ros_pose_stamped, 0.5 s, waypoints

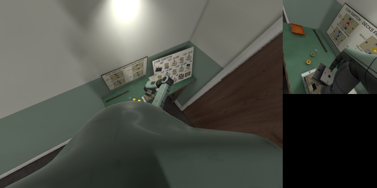R 514 -190 126, 0 0 -100, 63 78 0, 35, tips 20 19 149, 19 92 150, 8 54 76, -13 51 67. Camera 92 -14 965, 44 -10 -89, -22 -98 0
pose: {position: {x: 0.5144, y: -0.1898, z: 0.1262}, orientation: {x: 0.334, y: 0.943, z: 0.001, w: 0.001}}
gripper: {position: 0.0353}
thumb: {thumb_x: 0.0195, thumb_y: 0.0186, thumb_z: 0.1487}
index: {index_x: 0.0193, index_y: 0.0919, index_z: 0.1499}
middle: {middle_x: 0.0083, middle_y: 0.0540, middle_z: 0.0759}
ring: {ring_x: -0.0133, ring_y: 0.0509, ring_z: 0.0674}

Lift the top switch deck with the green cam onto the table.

pose: {position: {x: 0.5581, y: -0.1755, z: 0.1188}, orientation: {x: 0.422, y: 0.907, z: 0.000, w: -0.001}}
gripper: {position: 0.0199}
thumb: {thumb_x: 0.0204, thumb_y: 0.0325, thumb_z: 0.1467}
index: {index_x: 0.0213, index_y: 0.0786, index_z: 0.1479}
middle: {middle_x: 0.0083, middle_y: 0.0540, middle_z: 0.0758}
ring: {ring_x: -0.0133, ring_y: 0.0509, ring_z: 0.0673}
